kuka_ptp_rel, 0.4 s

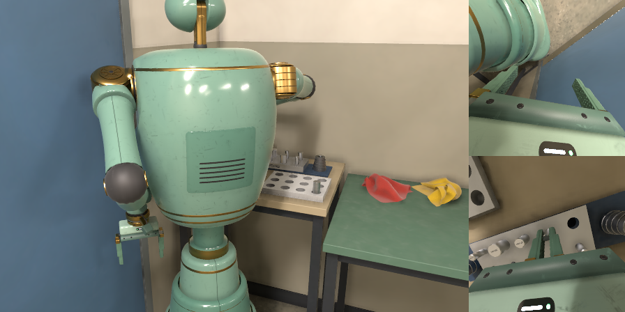R joints 81 46 -100 62 -101 93 -150, 499 -354 927, -21 21 -96, 72 70 0, 11. L joints -59 0 -8 130 15 -80 29, 33 205 775, 0 0 -100, 0 100 0, 110. Torso joints 408. Base. Camera -1053 256 1448, 90 -29 -31, -31 -95 0

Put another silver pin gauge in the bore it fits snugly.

R: PTP_REL {A1 -0.75, A2 -0.50, A3 0.11, A4 -0.96, A5 0.19, A6 -0.59, A7 -0.30}
R: GRIP(0.3)
